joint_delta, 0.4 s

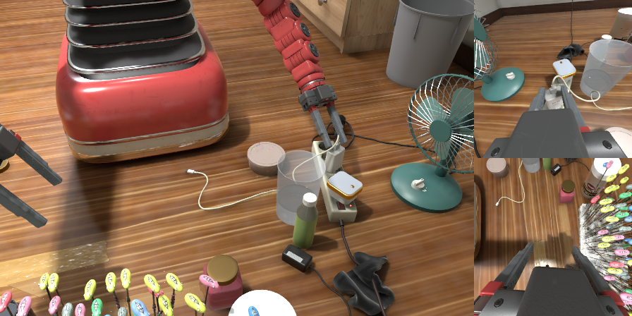R joints 66 27 -32 -8 22 -18 -94, 591 -187 246, 6 43 -90, 98 -19 -2, 80. L joints -5 -7 22 14 -6 6 56, 437 428 121, 82 11 -56, 13 -99 0, 32. Torso joints 186. Camera 1100 -4 713, -73 20 -65, 26 96 0

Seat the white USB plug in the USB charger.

L564466546543541476529506
